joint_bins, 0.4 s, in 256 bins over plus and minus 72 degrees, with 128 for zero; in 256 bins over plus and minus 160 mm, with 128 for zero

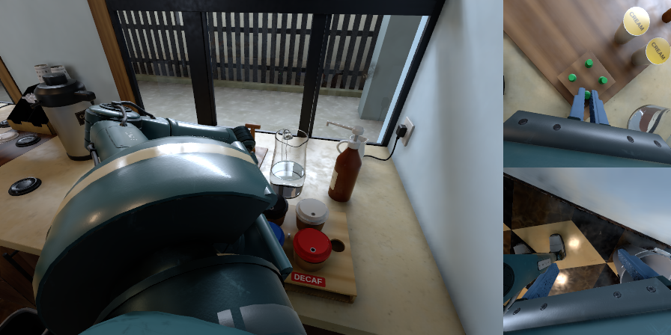R joints 3 38 -87 50 -161 14 -113, 91 -360 488, 0 -1 -100, 2 -100 1, 110. L joints 103 111 -125 95 -119 65 86, 222 679 904, 0 34 -94, 100 2 0, 11. Torso joints 475. Base. Head 70 36. Camera 59 82 1417, 28 76 -59, 94 -34 0

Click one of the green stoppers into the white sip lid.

128 128 128 128 128 128 128 255 128 133 146 143 128 149 129 17 128 128 128 128 128 128
